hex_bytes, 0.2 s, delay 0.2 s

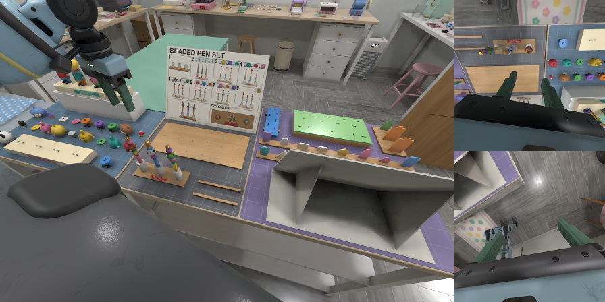R 541 162 -74, 0 100 0, 87 0 -50, 110. L -280 269 413, 0 100 -1, -87 0 49, 50. Base. Head 30 48. Camera 514, 0 74 67, 100 0 0

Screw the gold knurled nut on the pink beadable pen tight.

done
